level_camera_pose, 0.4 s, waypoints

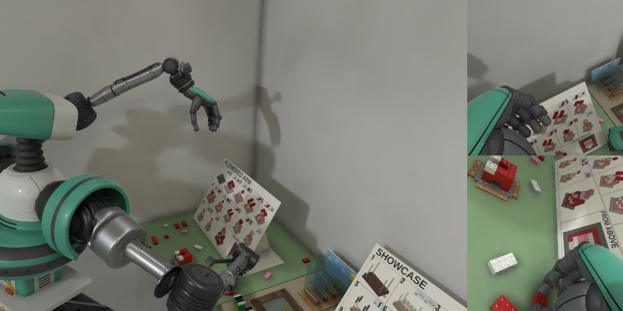R 24 863 979, -1 100 3, -16 -3 99, 3, tips 15 33 124, 16 59 125, 6 44 69, -9 40 61, -21 39 55. L -79 379 1146, 5 94 -35, -91 -10 -40, 45, tips 15 -17 124, 21 -77 125, 4 -77 125, -13 -77 122, -28 -80 109. Base. Camera 878, 1 38 92, 100 -3 0
R506716495499600503484497599003t500500500i500500500m500500500r500500500l500500500 L480595537505594465409490460045t500500500i500500500m500500500r500500500l500500500 B500500500

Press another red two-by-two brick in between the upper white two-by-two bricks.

R503711492499600501490499600000t502511497i501491497m500500497r500501496l500500498
